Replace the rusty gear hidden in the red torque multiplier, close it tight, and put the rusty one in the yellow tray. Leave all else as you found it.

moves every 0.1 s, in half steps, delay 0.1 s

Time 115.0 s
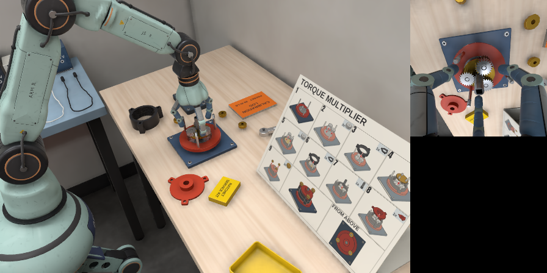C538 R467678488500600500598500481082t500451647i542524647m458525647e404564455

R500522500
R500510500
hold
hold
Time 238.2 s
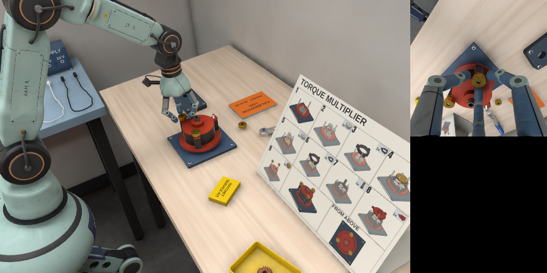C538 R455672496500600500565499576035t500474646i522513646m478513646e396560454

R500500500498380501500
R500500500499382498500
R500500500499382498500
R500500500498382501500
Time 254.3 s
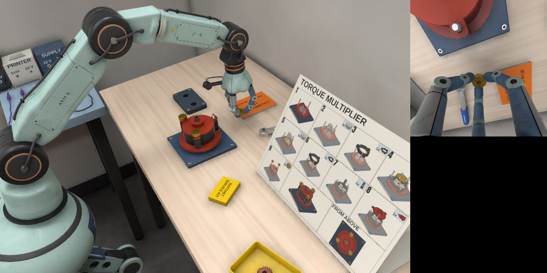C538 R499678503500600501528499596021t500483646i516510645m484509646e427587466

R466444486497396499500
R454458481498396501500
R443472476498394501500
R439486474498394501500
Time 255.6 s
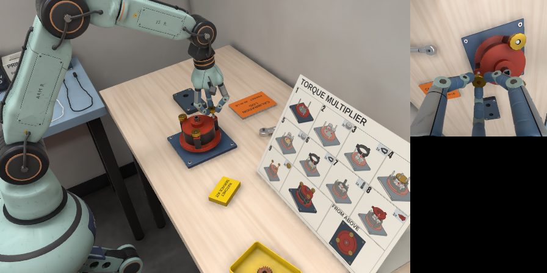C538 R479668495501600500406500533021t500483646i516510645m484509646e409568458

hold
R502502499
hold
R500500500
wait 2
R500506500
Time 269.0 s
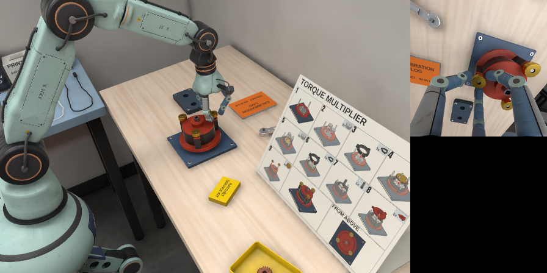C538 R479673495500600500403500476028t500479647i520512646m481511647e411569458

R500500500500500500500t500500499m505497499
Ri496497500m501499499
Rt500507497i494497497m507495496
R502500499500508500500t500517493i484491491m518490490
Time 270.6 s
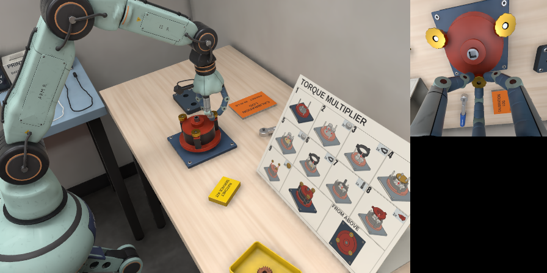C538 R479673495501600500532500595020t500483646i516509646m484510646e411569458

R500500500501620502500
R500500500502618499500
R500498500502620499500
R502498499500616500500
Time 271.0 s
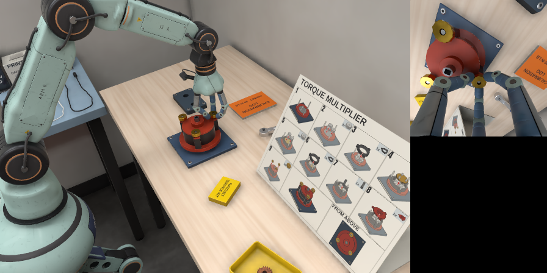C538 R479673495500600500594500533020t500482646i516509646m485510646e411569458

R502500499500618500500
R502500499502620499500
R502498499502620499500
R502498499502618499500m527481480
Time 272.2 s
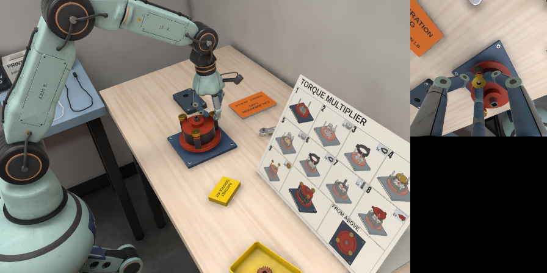C538 R479673495500600500432500427021t500482646i516509646m484509646e411569459

R502498499500454500500t500497500i503502500m498502500
R502496499500406500500t500496500i504502500m496502500
R500496500498386501500t500495500i505503500m496503500
R500498500497382499500
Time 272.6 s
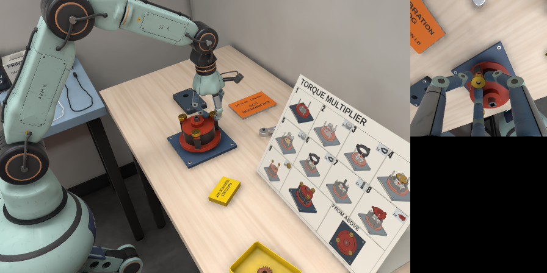C538 R479673495500600501453501412028t500478647i519511646m481511647e411569458

R501500502500382500500
R500500500500380500500
R500500500500380500500
R500500500500382500500
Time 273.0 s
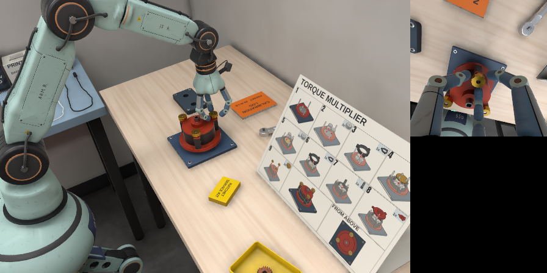C538 R479672495500600500540500408035t500474647i522513646m478513647e411569458

R500500500500380500500
R500500500497380499500
R500500500497380499500
R500500500500382500500
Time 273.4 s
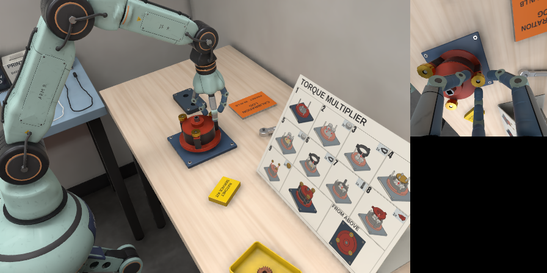C538 R479672495500600500596500474036t500474647i522513646m478513647e411569458

R500500500500382500500
R500500500498382501500
R500500500498380501500
R500500500500382500500
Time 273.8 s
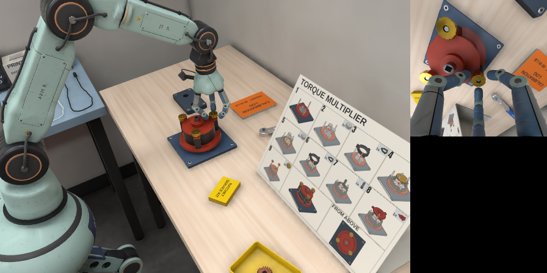C538 R479672495500600500581500559036t500474647i523513646m478513647e411569458

R500500500499384498500
R500500500499384498500
R500500500498380501500
R500500500498380501500
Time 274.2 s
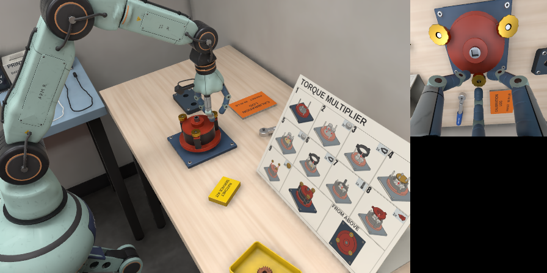C538 R479672495500600501505499600036t500474647i523513646m478513647e411569458

R500500500500382500500
R500500500499380498500
R500502500499380498500
R498502501500380500500
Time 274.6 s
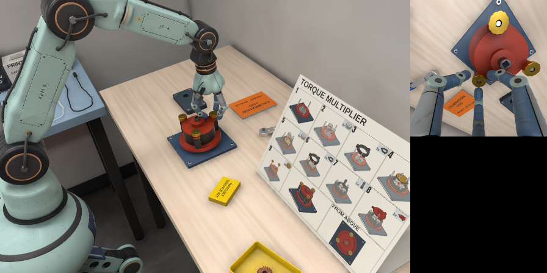C538 R479672495500600500425500566036t500474647i522513646m478513647e411569458

R499504498498382501500i501499501
R499502498499390498500t500505500i497498501m505497500
R500502500499432498500
R500500500500476500500t500505500i495497500m505497500
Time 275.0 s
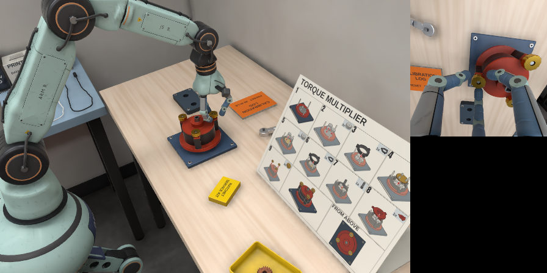C538 R479673495500600500401500484034t500475647i522513647m478512647e411569458

R500500500t500505500i495497500m506497500
Rt500505500i495497500m501499500
Rt500500499i495497500m501499499
Rt500509496i489494494m513492493
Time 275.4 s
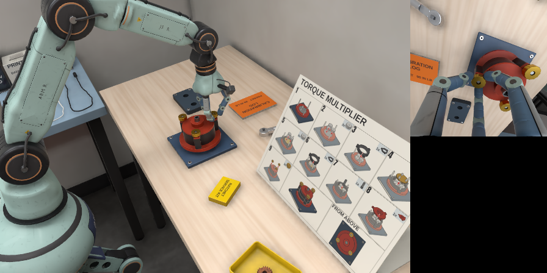C538 R479673495500600500403500474024t500480648i517510648m482510648e411569458

R500500500500508500500t500516492i481489488m522487487
R500500500500550500500t500519491i479488486m524487486
R500500500500594500500t500518491
R500500500500614500500t500518491i478489487m523486486
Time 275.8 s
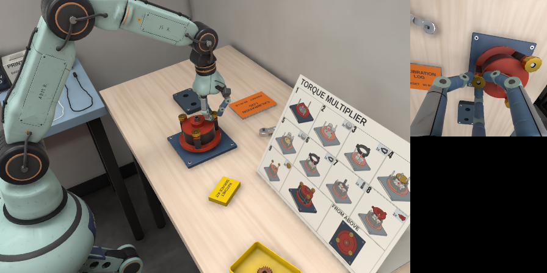C538 R479673495500600500400500499021t500481647i516508647m484510647e411569458

R500500500502620499500t500520489i475487484m525484483
R500498500502618499500t500522488i473486481m528482481
R500498500501620502500t500523487i472485480m529482479
R500500500501618502500
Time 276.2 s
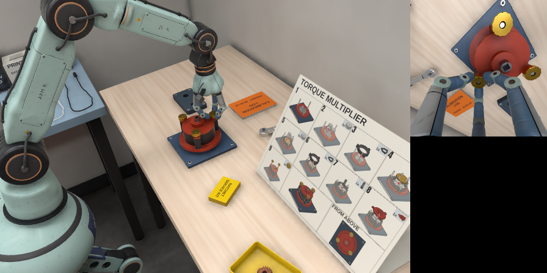C538 R479673495500600500437500578021t500482646i516509647m484510647e411569458

R500498500500618500500
R500498500500618500500
R502498499502618499500
R502498499502620499500
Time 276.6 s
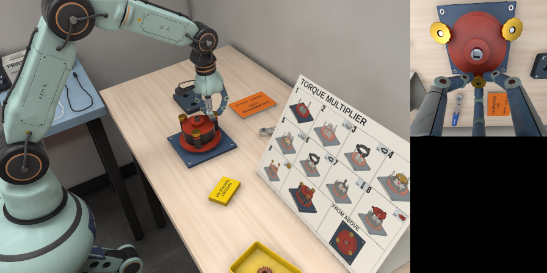C538 R479673495500600500521500598020t500482646i516509647m484510647e411569459

R500498500503620501500
R500498500501618502500i471485480m528481480
R502498499500620500500
R500498500500618500500
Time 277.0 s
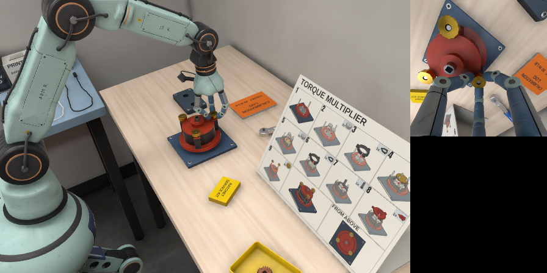C538 R479673495500600500590500544020t500482646i516508647m484510647e411570459

R499498498502618499500
R501500497502620499500
R499498498502620499500
R500498500501620502500
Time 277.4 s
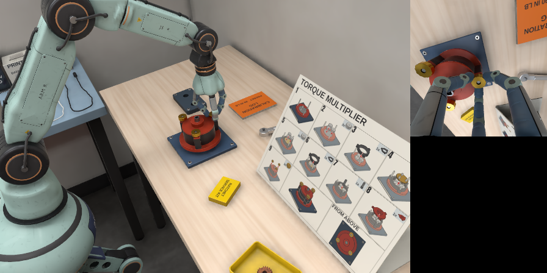C538 R479673495500600500590500457020t500482646i516508647m484510647e411569459

R500500500501618502500
R499498498500620500500
R499498498502618499500i471486480m527481480
R499500498502618499500
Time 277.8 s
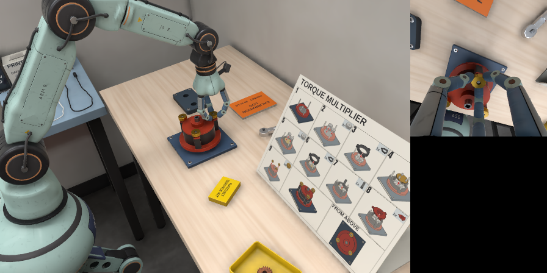C538 R479673495500600500523500403020t500482646i516508647m484510647e411570459

R499498498500618500500
R500498500500620500500
R500498500500610500500t500518491i477489486m522485486
R499498498500570500500t500506497i492496496m508495496
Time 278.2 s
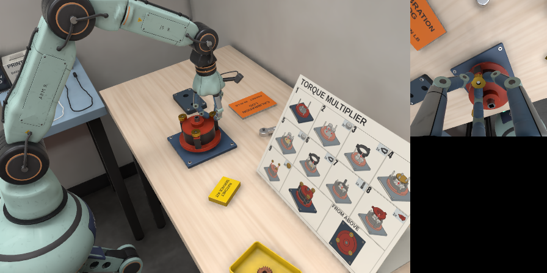C538 R479674495500600500440500420020t500482646i515509647m484509647e411570459

R500498500500516500500t500499500i501500500m499500500
R500498500500454500500t500497500i503501500m498501500
R500496500500406500500t500495500i504502500m496502500
R500496500500386500500t500494500i506503499m496504499
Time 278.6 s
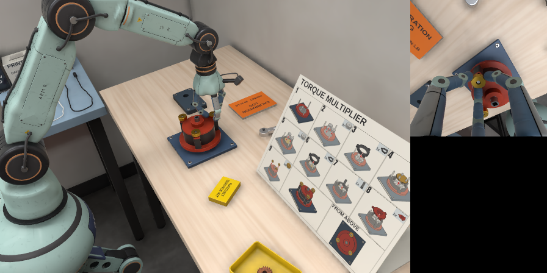C538 R479673495500600500443500418026t500479647i518510647m481510647e411570459

R500498500499382498500t500496500
R500500500499382498500t500499500i502502500m498502500
R500500500498380501500
R502500499498380501500
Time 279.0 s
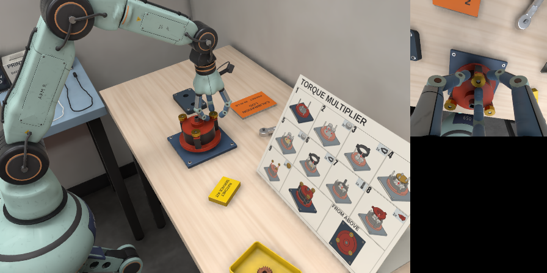C538 R479673495500600500529500404036t500474646i523513646m478513647e411569458

R500500500500382500500
R500500500500382500500
R500500500500382500500
R500500500498382501500
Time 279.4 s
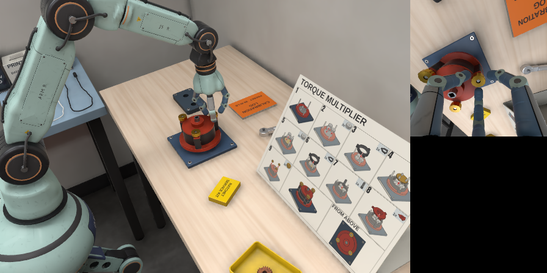C538 R479673495500600500593500463035t500475646i522513647m477513647e411569458

R500500500497382499500
R500500500500382500500
R500500500500382500500
R500500500500380500500
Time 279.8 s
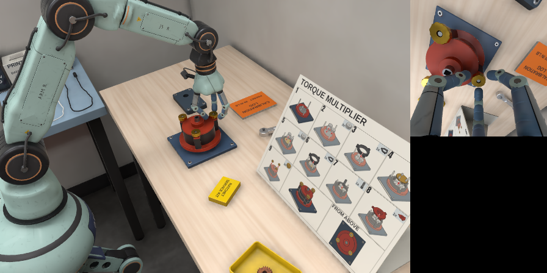C538 R479673495500600501587500549035t500475646i522513647m477513647e411569458

R500500500497380499500
R500500500497382499500
R501500502500382500500
R500500500500384500500
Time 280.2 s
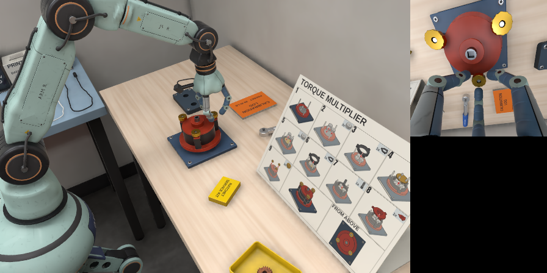C538 R479673495500600500515500599035t500475646i522513647m477513647e411569458

R500500500498382501500
R500500500497380499500
R500500500499380498500
R500502500500380500500
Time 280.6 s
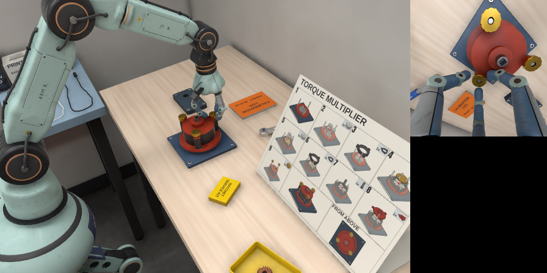C538 R479673495500600500432500574035t500475646i522513647m477513647e411569459

R499502498500384500500
R499504498500382500500i501499500
R497502499499388498500t500505500i496497500m505497500
R498502501499430498500
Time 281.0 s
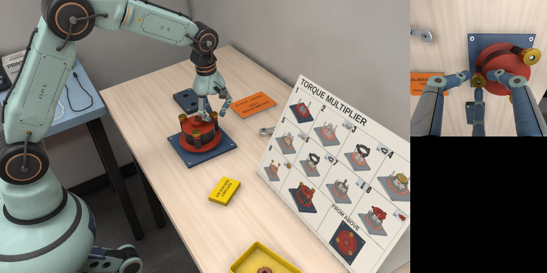C538 R479673495500600501400500495035t500475646i522513646m478513647e411569458

R500500500500474500500t500505500m505497500
Rt500505500i496498500m505497499
Rt500499500i496498500m505497500
Rt500499500i496497500m501499499
Rt500509496i490494495m511493494
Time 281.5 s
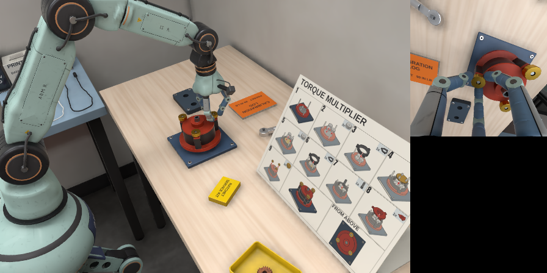C538 R479673495500600501404500474025t500479647i517510647m482510648e411569458

R500500500500508500500t500519491i480488487m522487486
R501500502500548500500t500519491i479488486m523487486
R501500502500590500500t500517492i480489488m522488487
R500500500500608500500t500518491i479489486m522486486
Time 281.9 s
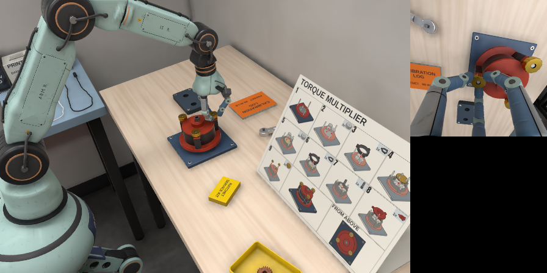C538 R479673495500600500400500499021t500481646i516508646m484510646e411569458

R500500500500610500500t500520490i476488484m524484484
R500500500500612500500t500522488i473486481m526483481
R500500500502612499500t500523488i472486481m528482480
R500498500502614499500
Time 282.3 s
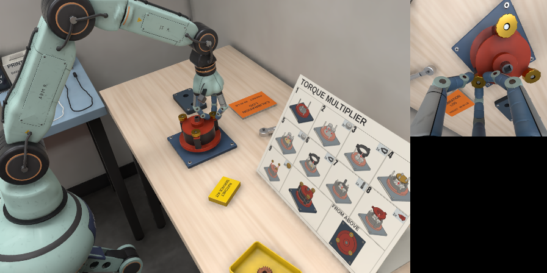C538 R479674495500600500432500574021t500482646i516508646m484510646e411569459

R502498499501610502500
R502500499501612502500
R500498500502614499500
R500498500502610499500
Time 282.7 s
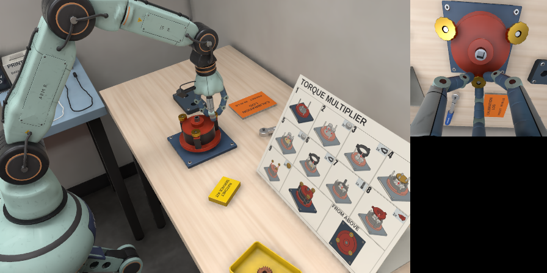C538 R479674495500600500510500599020t500482646i516509646m484510646e411570459

R502498499501612502500
R502498499501614502500
R502500499502614499500
R499498498502612499500
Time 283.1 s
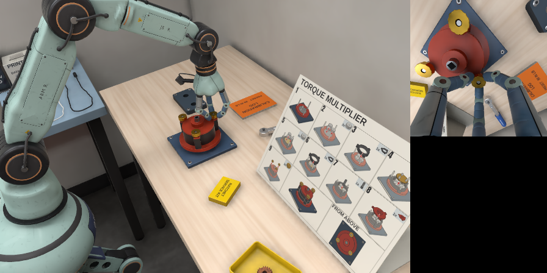C538 R479674495500600500582500557020t500482646i516509646m485510646e412570459

R499498498500610500500
R502500499500610500500
R502498499502614499500i471487481m527482481
R499498498502614499500
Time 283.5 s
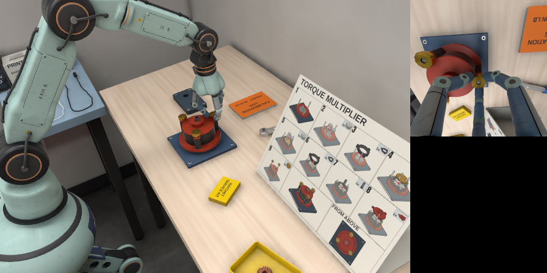C538 R479674495500600500597500477020t500482646i516508646m485510646e411570459

R499500498500604500500
R499498498500566500500
hold
R502498499500504500500i470489481m525480481
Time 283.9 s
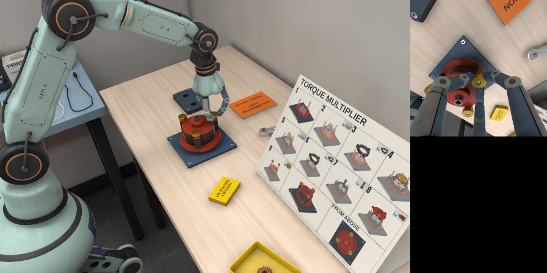C538 R479674495500600500567500426021t500482646i517508646m486511646e411570459

hold
Ri469489480
R500498500500498500500t500517491i477490486m520485487
R500498500500492500500t500506497i491497496m507494496
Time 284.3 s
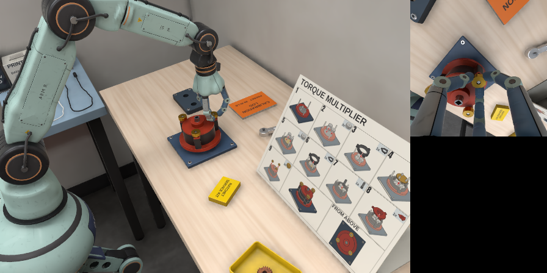C538 R479674495500600500567500426021t500482646i516508646m485511646e411570459

R499500498500486500500t500499500i501500500m499501500
Rt500497500i503501500m498502500
R500496500t500495500i504502500m496503500
R500484500t500494500i505504500m494502500
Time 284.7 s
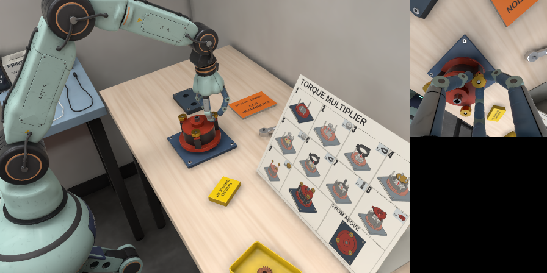C538 R479674495500600500572500430026t500479646i519509647m483512647e411570459

R499468498t500494500i505504500m494502500
R495448496t500486500i512508500m486506500
R484434493i510507500
R457434479
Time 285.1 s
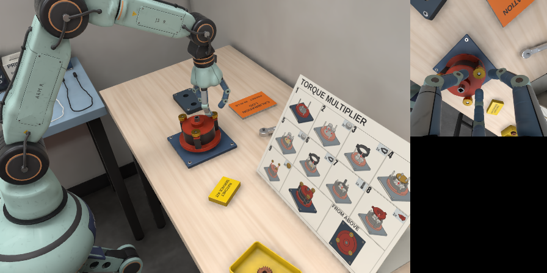C538 R478665494500600500572500430048t500467647i528515647m473516647e409567457

R426440463
R403456452
R392472446
R395484447
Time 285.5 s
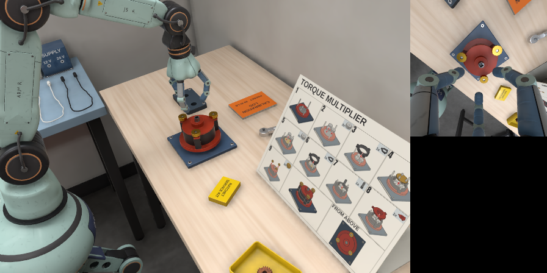C538 R461653486501600500572500430060t500462646i533519647m467519647e393558449

R408492453
R433498466
R457500479
R480500491
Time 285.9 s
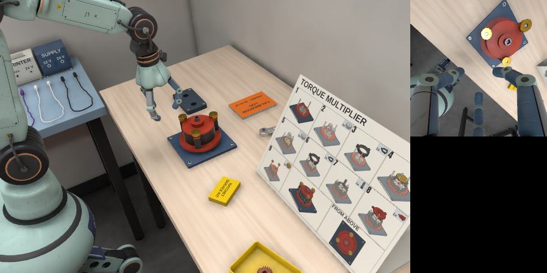C538 R444652476501600500572500430060t500462646i533519647m467519647e375552440

hold
R500502500
hold
hold
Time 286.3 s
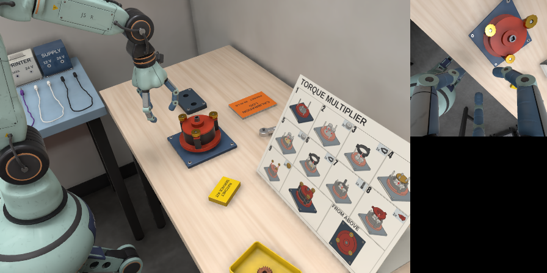C538 R442652476500600500572500430060t500462646i533519647m467519647e373551439

hold
hold
hold
hold
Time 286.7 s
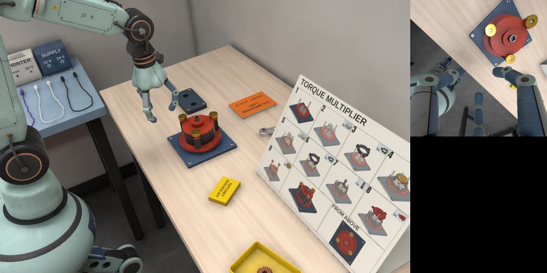C538 R442652476500600500572500430060t500462646i533519647m467519647e373551439

hold
hold
hold
hold
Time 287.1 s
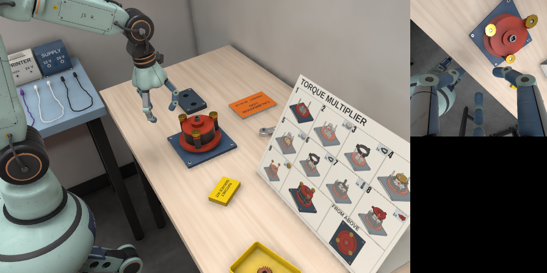C538 R442652476500600500572500430060t500462646i533519647m467519647e373551439

done
